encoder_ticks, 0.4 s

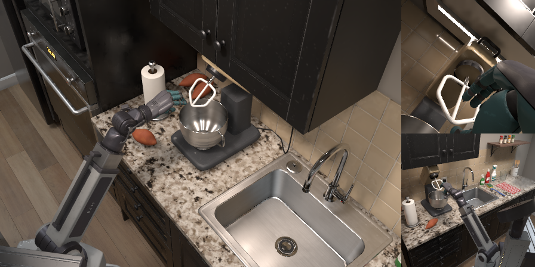R joints 36 136 42 -12 -49 9, 512 -365 1223, 54 -54 -64, 44 -46 77, 38, tips 15 21 122, 21 74 123, 4 74 123, -13 75 120, -28 76 107. Torso joints 393. Camera -648 -612 2321, 68 9 -73, 14 -99 0
2460,3590,42,1908,1489,2154,38,15,21,122,21,74,123,4,74,123,-13,75,120,-28,76,107,393

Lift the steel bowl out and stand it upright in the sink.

2465,3562,60,1940,1337,2135,38,15,21,122,21,74,123,4,74,123,-13,75,119,-28,76,108,393
